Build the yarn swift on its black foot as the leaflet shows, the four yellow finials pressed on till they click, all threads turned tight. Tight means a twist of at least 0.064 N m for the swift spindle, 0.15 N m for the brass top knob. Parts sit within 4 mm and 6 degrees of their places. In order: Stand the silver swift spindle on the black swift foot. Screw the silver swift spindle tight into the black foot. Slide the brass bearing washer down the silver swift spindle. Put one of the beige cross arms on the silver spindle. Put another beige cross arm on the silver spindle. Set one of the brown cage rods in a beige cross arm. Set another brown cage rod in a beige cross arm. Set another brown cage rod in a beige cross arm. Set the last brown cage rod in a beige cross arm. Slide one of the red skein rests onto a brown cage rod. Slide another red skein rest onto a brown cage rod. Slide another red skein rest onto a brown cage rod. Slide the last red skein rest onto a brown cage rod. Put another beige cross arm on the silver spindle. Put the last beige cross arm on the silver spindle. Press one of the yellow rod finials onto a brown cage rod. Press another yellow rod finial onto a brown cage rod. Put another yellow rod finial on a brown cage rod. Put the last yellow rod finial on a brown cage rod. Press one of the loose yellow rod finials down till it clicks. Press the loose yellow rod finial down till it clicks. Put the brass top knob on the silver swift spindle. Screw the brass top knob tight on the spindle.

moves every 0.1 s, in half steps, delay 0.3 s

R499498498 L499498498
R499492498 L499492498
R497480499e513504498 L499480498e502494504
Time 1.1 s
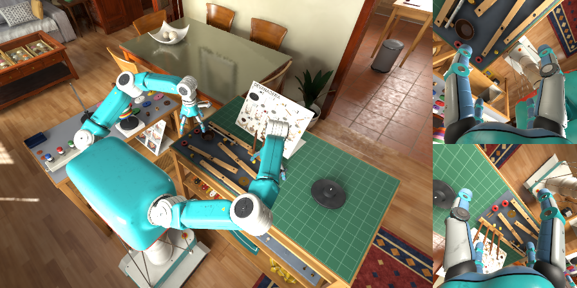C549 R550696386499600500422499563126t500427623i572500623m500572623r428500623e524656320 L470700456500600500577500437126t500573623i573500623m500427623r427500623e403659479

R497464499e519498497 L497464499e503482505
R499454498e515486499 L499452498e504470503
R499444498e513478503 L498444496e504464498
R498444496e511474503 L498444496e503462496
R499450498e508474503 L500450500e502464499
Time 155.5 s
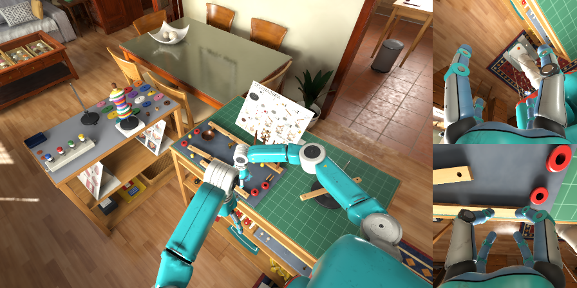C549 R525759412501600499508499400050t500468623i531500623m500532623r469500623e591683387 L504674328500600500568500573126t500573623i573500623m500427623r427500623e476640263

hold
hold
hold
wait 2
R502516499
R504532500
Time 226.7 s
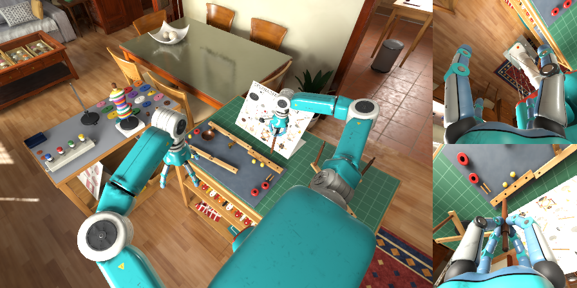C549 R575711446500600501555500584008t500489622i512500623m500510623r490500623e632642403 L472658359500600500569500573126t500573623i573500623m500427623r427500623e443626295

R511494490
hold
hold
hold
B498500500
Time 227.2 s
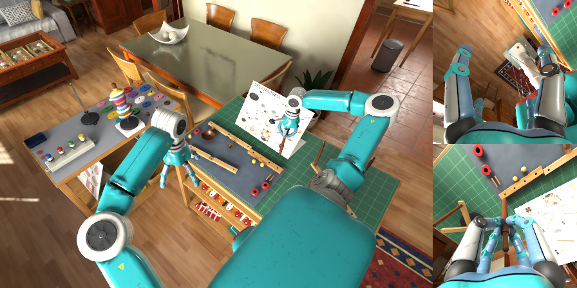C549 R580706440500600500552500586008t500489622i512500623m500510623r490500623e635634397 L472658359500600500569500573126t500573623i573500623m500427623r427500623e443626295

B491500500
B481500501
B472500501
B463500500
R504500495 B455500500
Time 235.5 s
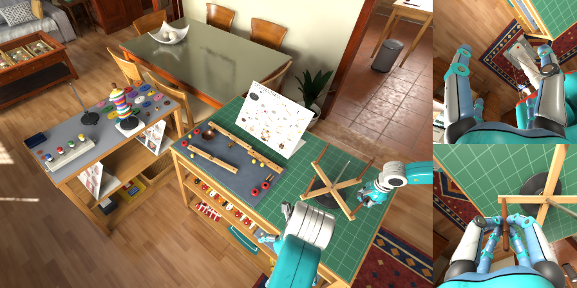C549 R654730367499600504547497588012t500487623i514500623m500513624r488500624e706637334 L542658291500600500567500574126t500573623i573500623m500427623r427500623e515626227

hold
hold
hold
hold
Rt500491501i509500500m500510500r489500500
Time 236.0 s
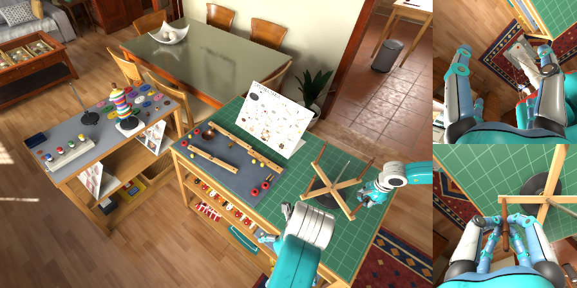C549 R654730367499600503547497588013t500486622i514500623m500513623r488500623e706637334 L543658291500600500567500574126t500573623i573500623m500427623r427500623e515626227

Rt500490501m500511500
Rt500492500i508500500
hold
Rt500499500
hold
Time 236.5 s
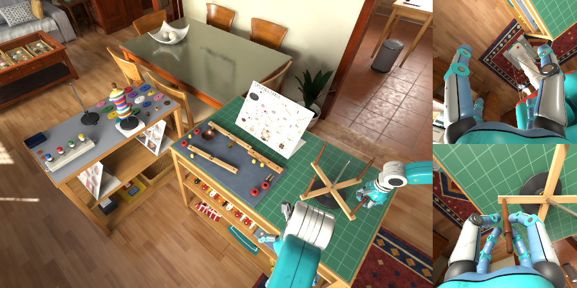C549 R654730367499600503547497588026t500480623i520500623m500519623r481500623e706637334 L543658291500600500567500574126t500573623i573500623m500427623r427500623e515626227

R502488499
R502464499
R502444499
R501434497
R499438498
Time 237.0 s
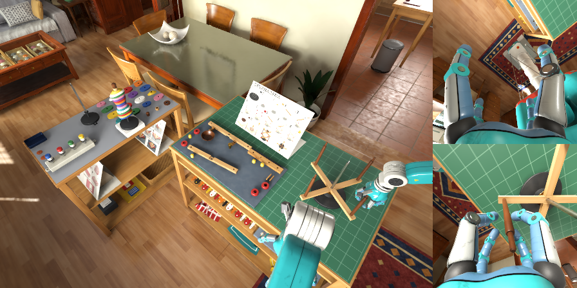C549 R654729367499600503547498588034t500476623i524500623m500524623r477500623e706636334 L543658291500600500567500574126t500573623i573500623m500427623r427500623e515626227

R502450499
R502468499
hold
hold
hold
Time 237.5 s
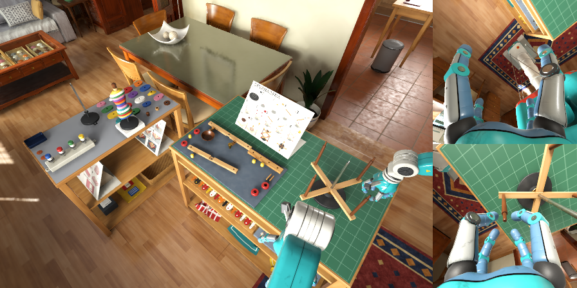C549 R654712367499600504547497588034t500476623i524500623m500524623r477500623e707626327 L543658291500600500567500574126t500573623i573500623m500427623r427500623e515626227

hold
hold
Rt500498501i503500501m500502501r497500501
Rt500487504i520500504m500512503r485500504
Rt500473504i544500501m500530504r454500500
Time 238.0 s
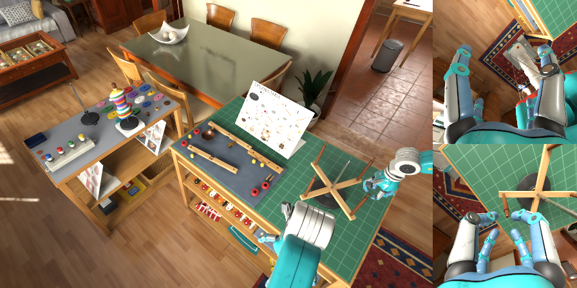C549 R654712366499600503547498588034t500476623i524500623m500524623r477500623e707626327 L543658291500600500567500574126t500573623i573500623m500427623r427500623e515626227

Rt500460500i562500488m500541500r445500493
Rt500464496i552500483m500537496r447500483
Rt500477495i531500484r472500488
Rr487500492
Ri506500495r491500493
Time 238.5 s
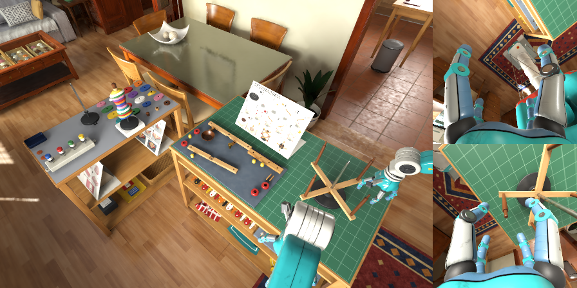C549 R654712366499600503547498588087t500450628i564500626m500550628r439500626e707626327 L543658291500600500567500574126t500573623i573500623m500427623r427500623e515626227

Rr492500494
R489500501500506500500t500510500m500493500
R465500502500516500500t500513500m500488500
R442502505500526500500t500512500m500489500
R425502507498534501500t500508500m500490500
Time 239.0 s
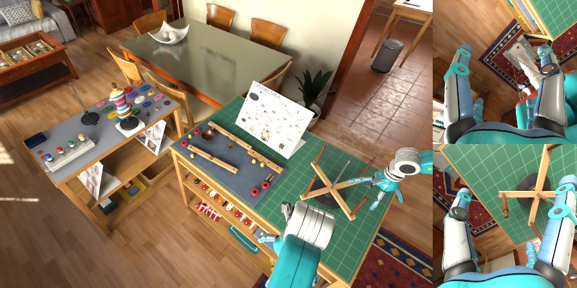C549 R654712366499600503547498588126t500427623i595500609m500572623r406500610e707626327 L543658291500600500567500574126t500573623i573500623m500427623r427500623e515626227

R424502505498534501500t500506500m500489500
R439502504500528500500t500505500m500489500
R461500502500520500500t500506500m500489500
R483500498t500506500m500489500
R496502497t500507500m500489500
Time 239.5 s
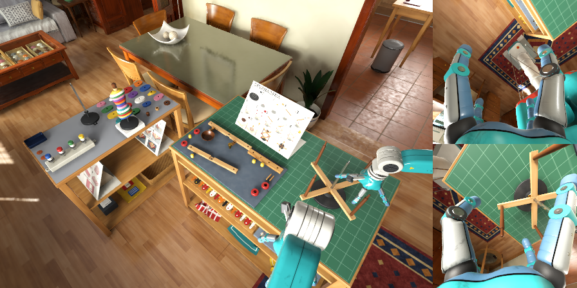C549 R638712368500600502567498575099t500443623i596500609m500556624r403500608e703641338 L542658291500600500567500574126t500573623i573500623m500427623r427500623e515626227

Rt500508500m500488500
Rt500508500m500489500
Rt500507500m500494500
Rt500511500m500496500 B505500500
Rt500502500m500495499 B515500499
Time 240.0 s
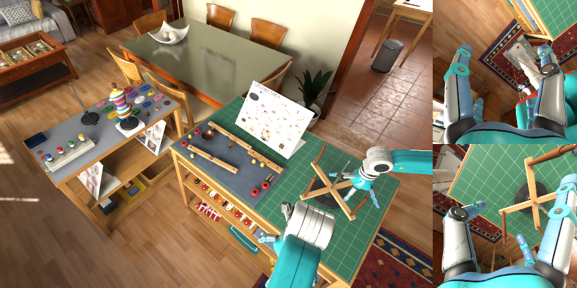C549 R633712368500600502573498568073t500453623i596500609m500540624r403500608e700647342 L543658291500600500567500574126t500573623i573500623m500427623r427500623e515626227

Rt500506499i498500501m500488497r502500501 B527500499
Rt500505500i500500499m500499500r501500500 B538500498
Rt500507499i499500500m500495499r501500500 B548500497
Rt500503500i502500499m500505501r498500499 B555500496
Ri500500501r499500500 B560499495
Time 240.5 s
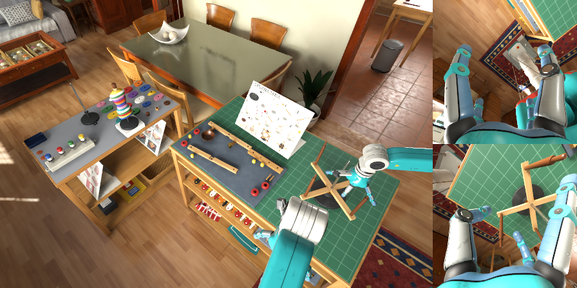C549 R627711373500600503573498569049t500464623i595500610m500527622r405500610e692647349 L537657297500600501567500574126t500573623i573500623m500427623r427500623e507626235

Ri501500500r499500500 B563499496
B563499498
B561499499
B555499500
B548499501
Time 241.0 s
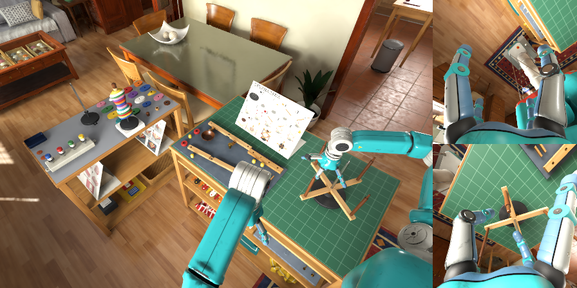C549 R605712395500600502574498568049t500469623i596500609m500531623r403500608e669647370 L513658319500600500568500573126t500573623i573500623m500427623r427500623e483626258

B537499502
B525499502
B513499503
hold
hold
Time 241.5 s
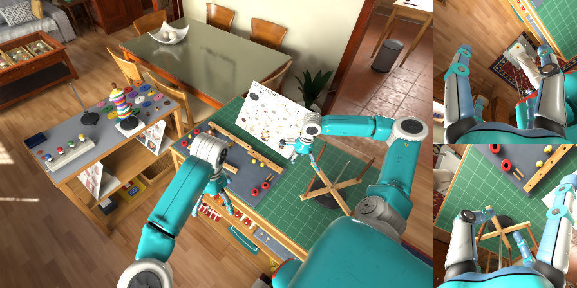C549 R588712411500600502574498567049t500469623i596500609m500531623r404500609e655647383 L496658337500600500569500572126t500573623i573500623m500427623r427500623e468626273

R504500498
hold
hold
hold
hold
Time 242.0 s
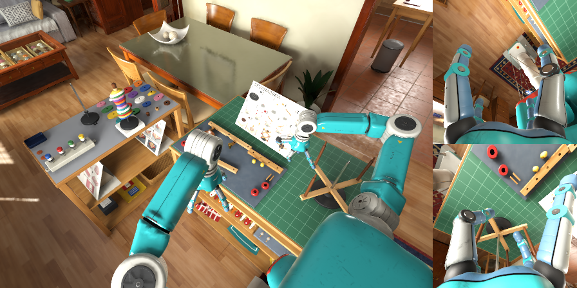C549 R586712413500600502574498567049t500469623i596500609m500531623r404500609e652647386 L494657338500600501569500573126t500573623i573500623m500427623r427500623e465626275

hold
hold
R491524500500510500500
R478546500500522500500
R467568501498532501500
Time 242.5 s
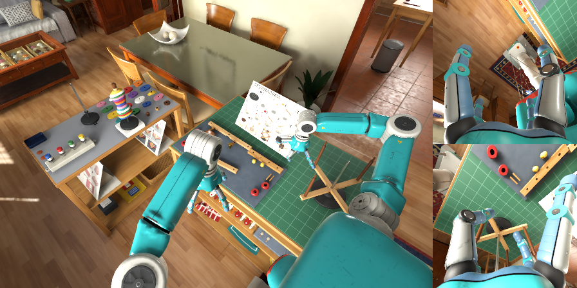C549 R586712413500600502574498567049t500469623i596500609m500531623r404500609e652647386 L494658338500600500569500573126t500573623i573500623m500427623r427500623e465626274

R461582502498540501500
R456596502498546501500
R452600502501548502500
R452602502501548502500
R454602501499548503500
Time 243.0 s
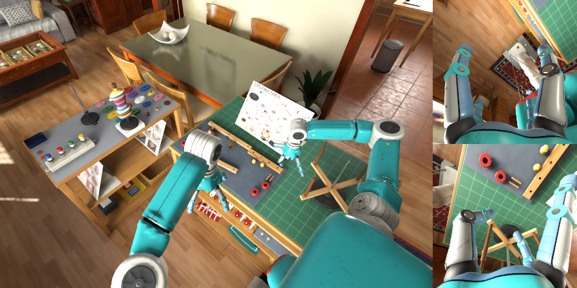C549 R579725414501600501587499549049t500469623i596500609m500531623r404500609e646659391 L494658338500600500569500573126t500573623i573500623m500427623r427500623e465626274

R455598501498544501500
R462588501500538500500
R476570501501524502500
R490554498501512502500
R499530498
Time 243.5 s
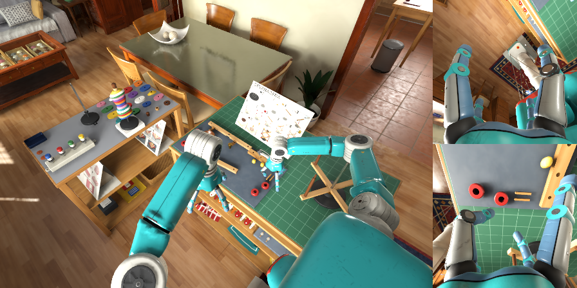C549 R566752414501600500600500506049t500469623i596500609m500531623r404500609e633681394 L494658338500600500569500573126t500573623i573500623m500427623r427500623e465626274

hold
hold
hold
hold
R502516499
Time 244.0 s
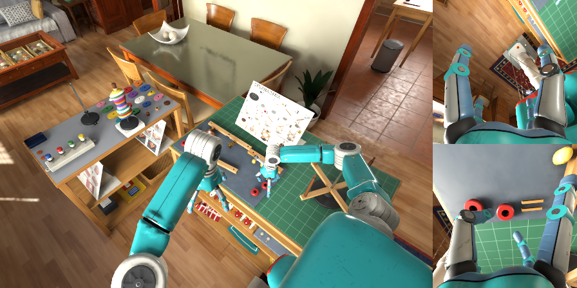C549 R563764414500600500600500494049t500469623i596500609m500531623r404500609e628688393 L494658338500600500569500573126t500573623i573500623m500427623r427500623e465626274

R502532499
R502536499
R503532501
R502530499
R501526497
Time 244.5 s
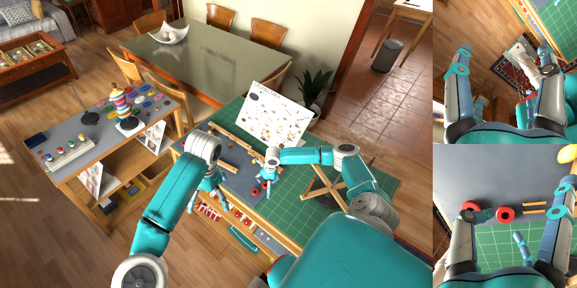C549 R563768414500600500600500494049t500469623i596500609m500531623r404500609e627690393 L494658338500600500569500573126t500573623i573500623m500427623r427500623e465626274

R502520499
R502516499
R500512500
R500508500
hold
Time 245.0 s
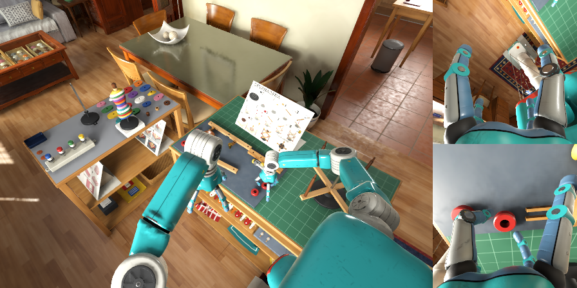C549 R563775415500600500600500494049t500469623i596500609m500531623r404500609e626694391 L494658338500600500569500573126t500573623i573500623m500427623r427500623e465626274

R502502499
hold
R502502499
Rt500504500m500496500
Rm500495500
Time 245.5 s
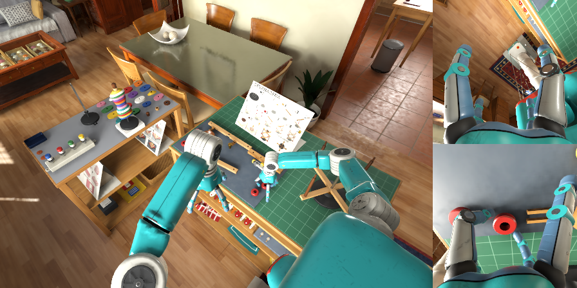C549 R563776415500600500600500494049t500469623i596500609m500531623r404500609e625695391 L494658338500600500569500573126t500573623i573500623m500427623r427500623e465626274

Rt500504500m500495500
Rt500504500m500495500
Rt500504500m500495500
Rt500504500m500495500
Rt500504500m500495500
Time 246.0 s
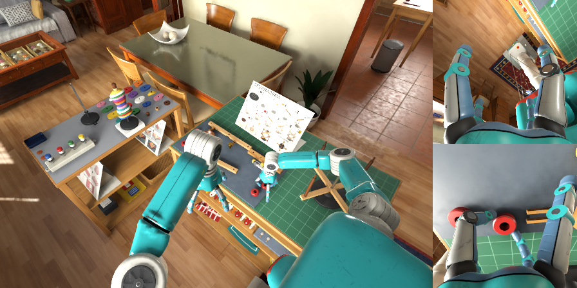C549 R563776415500600500600500494040t500473623i596500609m500527623r404500609e625695391 L494658338500600500569500573126t500573623i573500623m500427623r427500623e465626274

Rt500502499m500496498
Rt500505498i499500501m500491496r501500501
Rt500508496i495500504m500488494r505500504
R502498499i493500506m500489496r507500506
R502478499m500489496
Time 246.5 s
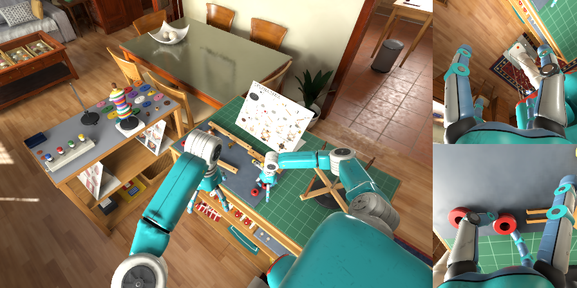C549 R563776415500600500600500494034t500476623i595500609m500523623r405500609e625695391 L494658338500600500569500573126t500573623i573500623m500427623r427500623e465626274

R502454499t500508497i495500504r505500504
R507440501500508500500i495500503r505500503
R521434505500520500500
R539424509500536500500
R552416514500550500500i495500503r505500503
